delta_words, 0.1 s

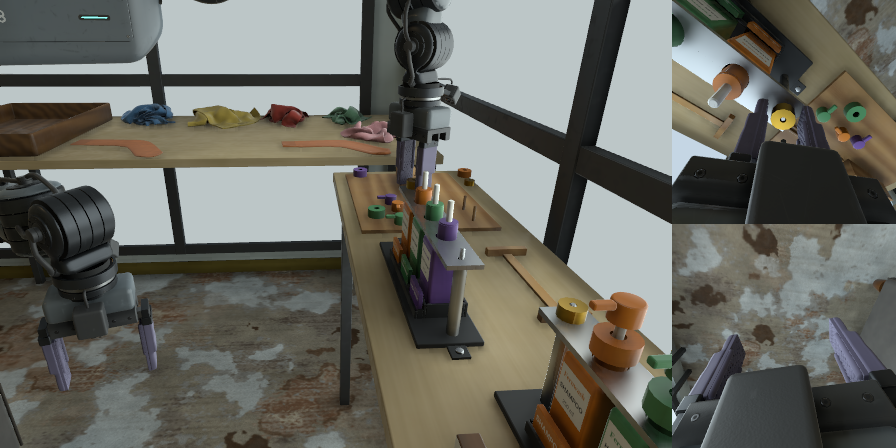R -297 413 471, 0 100 0, -93 0 -37, 94. L 132 233 720, 0 100 0, -55 0 84, 34. Base. Camera 1163, 0 40 92, 100 -1 0

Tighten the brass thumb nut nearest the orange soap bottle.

R right 0 L right 0 ccw 28 B500500500
